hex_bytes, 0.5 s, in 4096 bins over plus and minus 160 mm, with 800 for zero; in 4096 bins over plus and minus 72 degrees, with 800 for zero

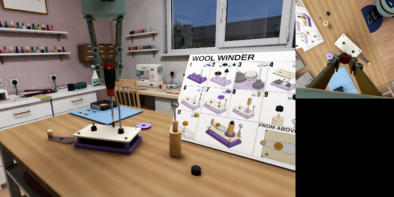R -121 51 594, 0 100 0, -96 0 -27, 31. Base. Camera 270, -1 22 98, 100 4 0

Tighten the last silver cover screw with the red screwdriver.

7F47EC7FC7FE7FD335FFF800800800
